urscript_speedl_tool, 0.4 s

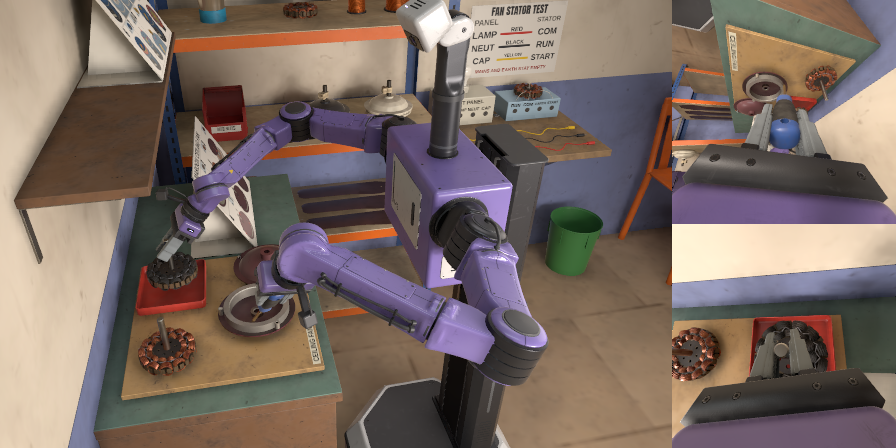R -442 848 1170, -63 74 -22, -33 0 94, 19. L -129 701 827, -35 81 46, -92 -21 -34, 33. Base. Camera 988, -1 55 84, 100 1 0

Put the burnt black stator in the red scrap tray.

speedl(in_tool([-0.029, 0.002, 0.064, 0.00, 0.00, 0.00]), a=5) # right
rq_move(255) # right
speedl(in_tool([0.000, 0.000, 0.000, 0.00, 0.00, 0.00]), a=5) # left
rq_move(255) # left
set_base([0.000, 0.000, 0.000])
